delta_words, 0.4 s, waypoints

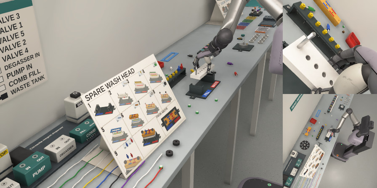R 262 617 1433, 0 100 0, -82 0 58, 44, tips 12 10 104, 17 67 105, 3 67 105, -11 67 102. Base. Camera 711, -2 45 89, 100 5 0

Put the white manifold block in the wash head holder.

R down 7 near 12 ccw 4 close 15t500530492i500482497m500491498r500495500 B500500500
